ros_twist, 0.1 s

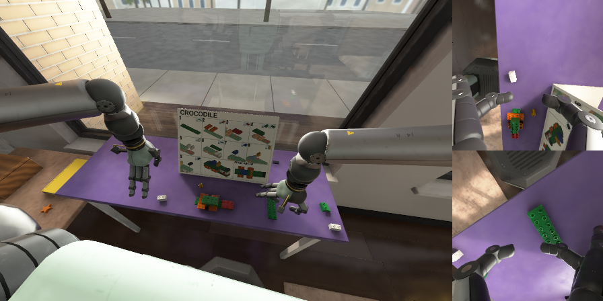R 409 -147 43, -3 -4 -100, 38 92 -5, 38, tips 0 -29 129, 23 102 130, 0 27 130, -23 103 129. L 395 361 132, 0 0 -100, 100 6 0, 43, tips 0 31 129, 23 -100 132, 0 -30 131, -23 -99 132. Base. Camera 132 18 610, 66 15 -73, 21 -98 0

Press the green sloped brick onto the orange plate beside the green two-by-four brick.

right_twist: {linear: {x: 0.031, y: -0.138, z: -0.002}, angular: {x: -0.04, y: 0.04, z: -1.23}}
right_gripper: {position: 0.037}
right_thumb: {thumb_x: 0.000, thumb_y: 0.000, thumb_z: 0.000}
right_index: {index_x: 0.000, index_y: 0.000, index_z: 0.000}
right_middle: {middle_x: 0.000, middle_y: 0.000, middle_z: 0.000}
right_ring: {ring_x: 0.000, ring_y: 0.000, ring_z: 0.000}
left_twist: {linear: {x: 0.000, y: 0.000, z: 0.000}, angular: {x: 0.00, y: 0.00, z: 0.00}}
left_gripper: {position: 0.043}
left_thumb: {thumb_x: 0.000, thumb_y: 0.000, thumb_z: 0.000}
left_index: {index_x: 0.000, index_y: 0.000, index_z: 0.000}
left_middle: {middle_x: 0.000, middle_y: 0.000, middle_z: 0.000}
left_ring: {ring_x: 0.000, ring_y: 0.000, ring_z: 0.000}
cmd_vel: {linear: {x: 0.000, y: 0.000}, angular: {z: 0.00}}
